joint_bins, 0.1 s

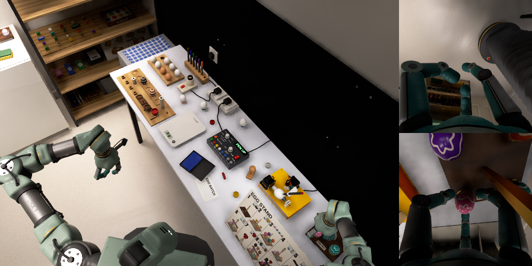R joints 73 75 -100 80 -110 73 -21, 407 -572 50, 0 0 -100, -100 -9 0, 46, tips 0 -31 146, 27 15 147, -27 15 146. L joints 103 61 -97 119 -118 110 -68, 419 300 267, 0 0 -100, -1 -100 0, 10, tips 0 0 147, 16 -10 109, -16 -10 108. Torso joints 392. Base. Camera -100 -158 1362, 57 11 -81, 19 -98 0

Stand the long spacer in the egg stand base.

129 128 128 128 128 129 128 87 128 128 128 128 128 128 128 128 128 128 128 128 128 128 128 128 18 128 128 128 128 128 128 128 128 128 128 128 128 128
